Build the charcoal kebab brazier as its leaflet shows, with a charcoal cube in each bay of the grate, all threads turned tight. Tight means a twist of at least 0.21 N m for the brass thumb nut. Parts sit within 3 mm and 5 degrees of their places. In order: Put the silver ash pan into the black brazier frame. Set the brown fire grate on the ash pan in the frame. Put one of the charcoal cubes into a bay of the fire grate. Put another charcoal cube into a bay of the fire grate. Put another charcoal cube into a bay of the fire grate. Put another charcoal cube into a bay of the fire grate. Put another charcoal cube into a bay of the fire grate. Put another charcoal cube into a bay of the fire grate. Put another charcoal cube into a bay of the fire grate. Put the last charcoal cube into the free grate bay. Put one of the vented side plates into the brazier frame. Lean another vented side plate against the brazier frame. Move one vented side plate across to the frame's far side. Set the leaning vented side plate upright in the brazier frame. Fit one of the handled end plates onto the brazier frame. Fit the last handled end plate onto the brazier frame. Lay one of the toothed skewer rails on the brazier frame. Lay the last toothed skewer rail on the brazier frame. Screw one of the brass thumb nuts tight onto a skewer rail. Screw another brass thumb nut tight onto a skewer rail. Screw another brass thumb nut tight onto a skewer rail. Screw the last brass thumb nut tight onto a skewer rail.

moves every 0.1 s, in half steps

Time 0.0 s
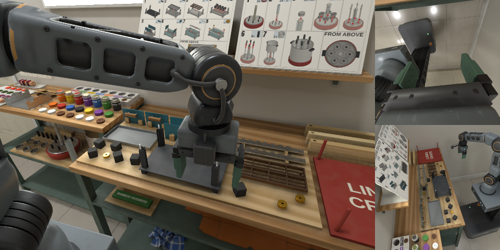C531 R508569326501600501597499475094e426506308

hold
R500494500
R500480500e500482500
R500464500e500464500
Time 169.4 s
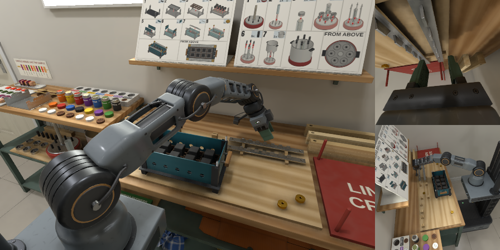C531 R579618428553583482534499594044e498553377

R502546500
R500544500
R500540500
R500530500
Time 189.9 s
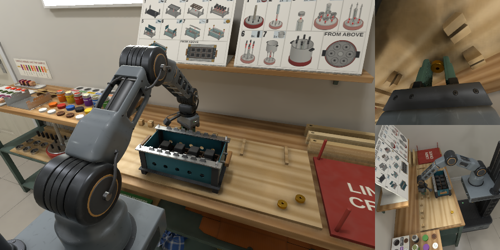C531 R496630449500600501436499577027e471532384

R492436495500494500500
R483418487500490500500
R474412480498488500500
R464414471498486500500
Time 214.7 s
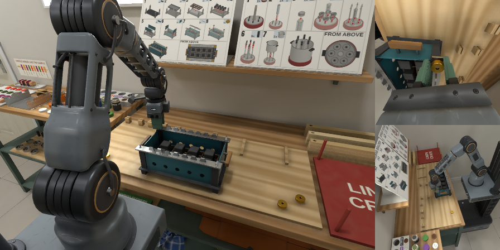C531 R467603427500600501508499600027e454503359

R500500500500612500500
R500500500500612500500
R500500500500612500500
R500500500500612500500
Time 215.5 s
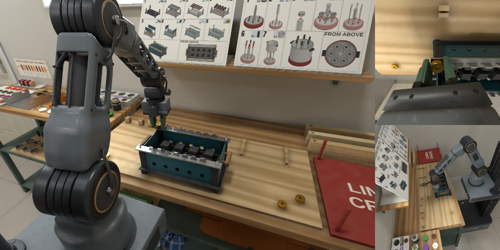C531 R467603427500600501597500475027e454503359

R500500500500612500500
R500500500500612500500
R500500500500612502500
R500500500500612502500
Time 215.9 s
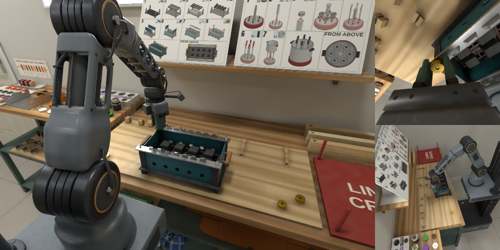C531 R467603427500600501547501412027e454503359

R500500500502612500500
R500500500502612500500
R500500500500612500500
R500500500500612502500
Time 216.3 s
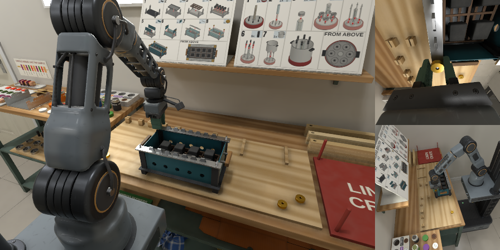C531 R467603427500600501467501405027e454503359

R500500500502612502500
R500500500500612500500
R500500500500612500500
R500500500500612500500
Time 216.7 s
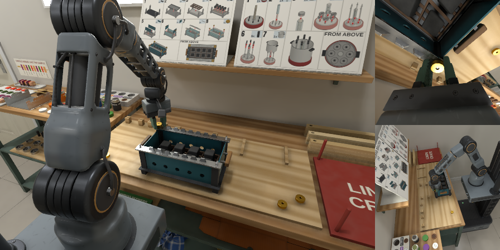C531 R467603427500600501408500460027e454503359

R500500500500604500500
R500500500500566500500
R500500500500524500500
R500500500500504500500
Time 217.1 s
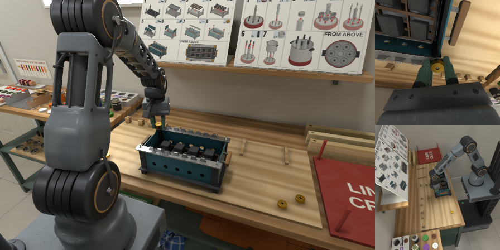C531 R467603427500600501400500499027e454503359

hold
R500500500500500500510
R500500500500500500507
R500500500500496500500
R500500500500488500500
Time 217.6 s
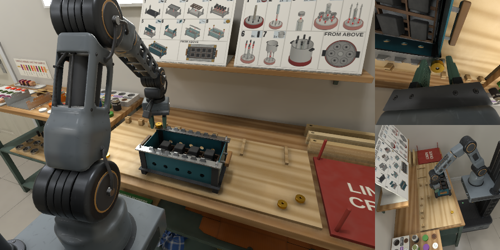C531 R467603427500600501400500496034e454503359

R500498500500474500500
R500498500500440500500
R500500500500408500500
R500500500500392500500
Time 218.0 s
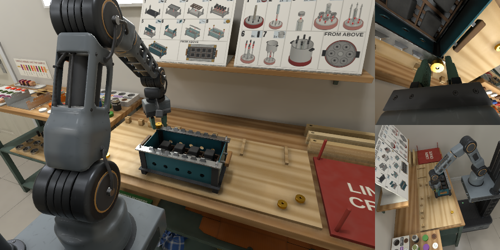C531 R467603427500600501414501449034e454503359

R500500500500388500500
R500500500500388500500
R500500500500390500500
R500500500500390500500
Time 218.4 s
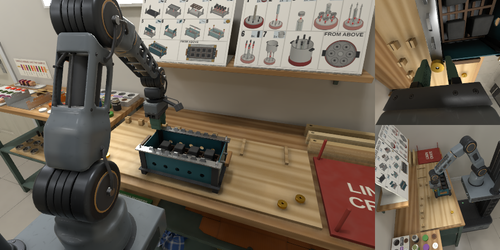C531 R467603427500600501479501402034e454503359

R500500500500388500500
R502500500500386500500
R502500500500390500500
R500500500500390498500
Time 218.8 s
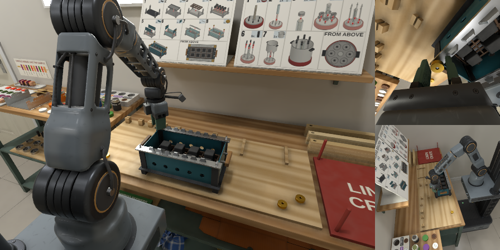C531 R467603427500600501557501418034e454503359

R500500500500388498500
R500500500500388500500
R500500500500388500500
R500500500500390500500
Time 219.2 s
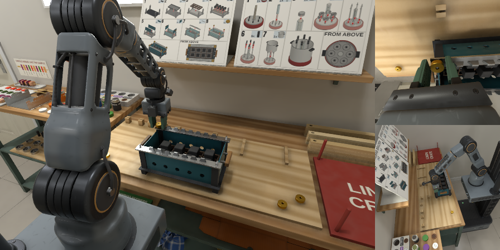C531 R467603427500600502599500487034e454503359

R500500500500388500500
R500500500500388500500
R500500500500388498500
R500500500500388498500
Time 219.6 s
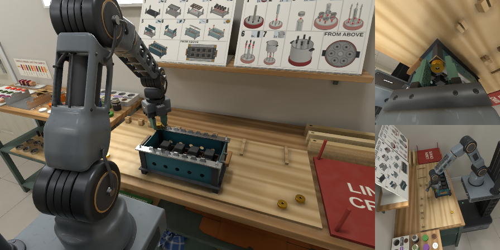C531 R467603427500600501577499564034e454503359

R500500500500388500500
R500500500500388500500
R500500500500390500500
R500500500500388500500
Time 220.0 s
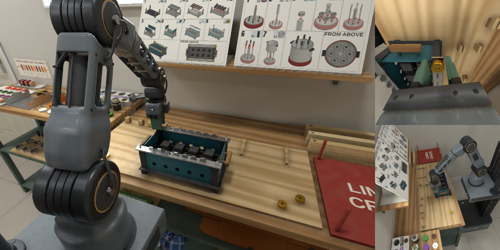C531 R467603427500600501516499599034e454503359

R500500500500388498500
R500500500500388498500
R500498500500396500500
R500500500500434500500
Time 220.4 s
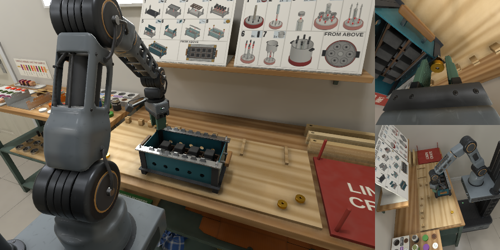C531 R467603427500600501435499576034e454503359

R500500500500476500500
R500500500500496500500
hold
R502500500500500500482
R500500500500502500500
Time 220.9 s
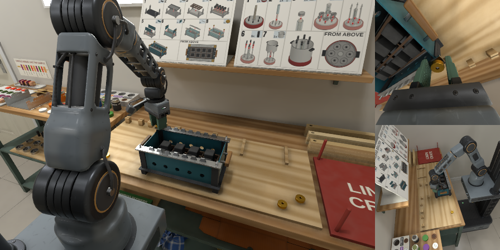C531 R467603427500600501432499573034e454503359

R500500500500504500500
R500500500500512500500
R500500500500526500500
R500500500500558500500
